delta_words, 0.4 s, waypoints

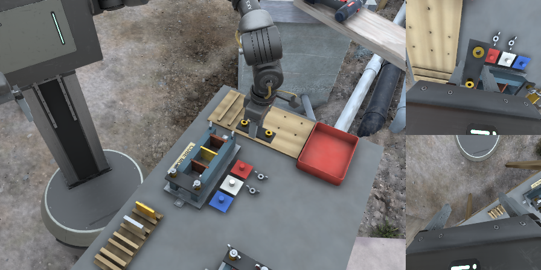R -452 579 513, 0 100 0, 85 0 53, 110. L 160 743 653, 0 100 0, -51 -1 -86, 39. Base. Camera 1716, 1 76 64, 100 -1 0

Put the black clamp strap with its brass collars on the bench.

R right 0 L right 23 down 64 near 9 tipaway 0 close 39 B500500500
